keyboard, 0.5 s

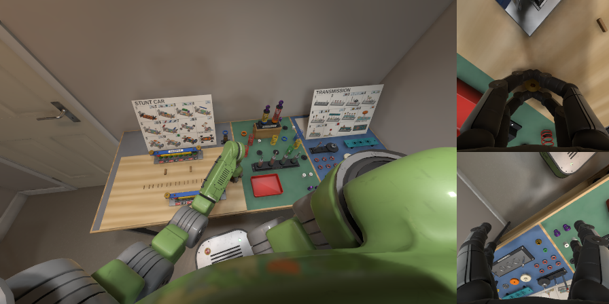R 516 610 170, 0 100 0, -90 0 44, 126, tips 18 -74 147, 18 74 147, -18 74 147, -18 -74 147. L 23 762 336, 1 100 0, -76 1 64, 0, tips 19 5 146, 18 -5 147, -18 -5 146, -18 5 146. Base. Camera 788, 0 84 55, 100 0 0

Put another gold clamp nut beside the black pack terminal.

L> a4 r27 s6 q9
